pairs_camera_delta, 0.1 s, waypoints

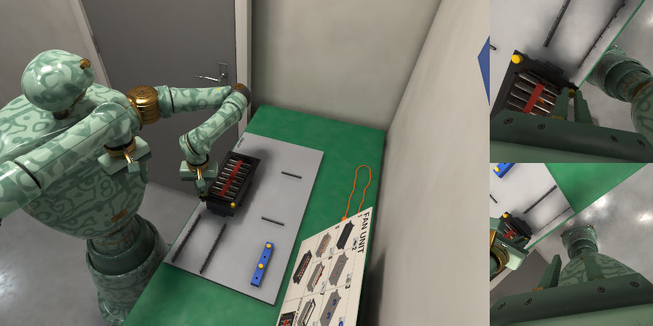R -285 55 830, 2 70 71, -68 53 -51, 40. L -140 94 1048, 0 71 70, -100 -2 3, 12. Camera 918, -1 -71 -71

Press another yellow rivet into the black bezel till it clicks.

R: position x=+0 y=+0 z=+0 | L: position x=+0 y=+3 z=+3 grip=-11
